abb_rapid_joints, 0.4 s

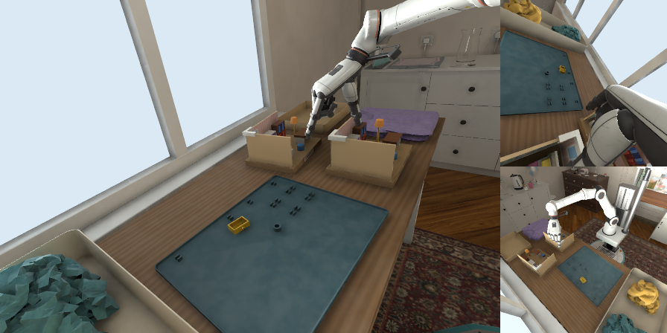R joints 32 27 76 13 85 -114, 651 -217 173, 1 -2 -100, 69 72 -1, 99, tips 21 -16 175, 21 147 177, 9 61 109, -14 57 94, -30 55 84. Torso joints 357. Base. Camera 337 532 486, 60 -65 -47, -78 -61 -14
MoveAbsJ [32.3,26.9,76.2,12.9,85.1,-114.1], vmax, fine, tool0;
g_MoveTo 98.6;
Set_thumb [21.2,-16.0,175.1];
Set_index [21.4,147.1,176.7];
Set_middle [8.6,60.6,108.5];
Set_ring [-14.1,57.0,94.0];
Set_little [-30.3,55.2,84.5];
Set_torso [356.9];
Set_base [0.0,0.0,0.0];

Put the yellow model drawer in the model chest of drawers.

MoveAbsJ [30.7,25.0,77.9,13.7,82.1,-108.3], vmax, fine, tool0;
g_MoveTo 85.6;
Set_thumb [21.2,-5.0,176.1];
Set_index [21.4,135.9,177.7];
Set_middle [8.8,62.0,105.6];
Set_ring [-14.2,57.1,93.6];
Set_little [-29.8,55.1,84.5];
